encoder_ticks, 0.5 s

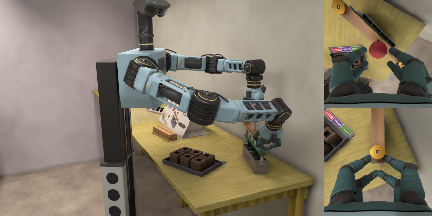R joints 67 29 -77 66 -76 70 -163, 548 -70 149, -10 56 -82, 98 17 0, 21, tips 19 -19 130, 19 18 130, -19 5 125, -19 -5 125. L joints 83 22 -83 83 -97 94 22, 510 60 233, -1 0 -100, 78 -62 0, 46, tips 18 31 131, 19 -31 131, -19 -31 131, -19 31 131. Torso joints 832. Base. Camera 349 -1328 622, -17 96 -24, 99 17 -4
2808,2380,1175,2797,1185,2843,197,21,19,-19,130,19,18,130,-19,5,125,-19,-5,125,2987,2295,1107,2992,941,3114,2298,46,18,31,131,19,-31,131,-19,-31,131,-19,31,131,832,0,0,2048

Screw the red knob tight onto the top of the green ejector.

2807,2382,1176,2800,1184,2841,199,6,19,12,116,20,-27,93,-19,-24,102,-19,24,102,2986,2297,1106,3000,937,3110,2304,36,18,26,131,19,-26,130,-19,-22,131,-19,23,131,832,0,0,2048
